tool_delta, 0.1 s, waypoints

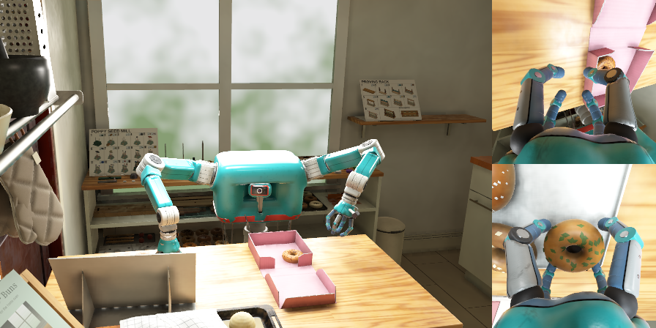R -279 867 1619, 0 100 -1, 83 0 -55, 89, tips 0 -50 123, 52 0 123, 0 52 123, -52 0 123. L 373 748 1726, -33 94 -7, -50 -24 -83, 41, tips 0 28 123, 27 0 123, 0 -27 123, -28 0 123. Base. Camera 891, 0 27 96, 100 -2 0

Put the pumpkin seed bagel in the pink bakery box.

R500500499500500500488t500503500i490500500m500490500r510500500 L500501500500499500501t500500500i500500500m500500500r500500501 B500500500
